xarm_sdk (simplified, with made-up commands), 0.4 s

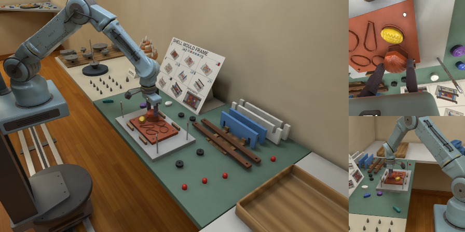R 471 -399 77, -1 1 -100, 1 100 1, 48. Base. Camera 13 -1243 657, 48 68 -55, 82 -58 0
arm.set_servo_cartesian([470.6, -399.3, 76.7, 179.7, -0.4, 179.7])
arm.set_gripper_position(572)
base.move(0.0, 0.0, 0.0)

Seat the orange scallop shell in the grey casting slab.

arm.set_servo_cartesian([472.8, -398.1, 59.9, 180.0, 0.0, 179.7])
arm.set_gripper_position(457)
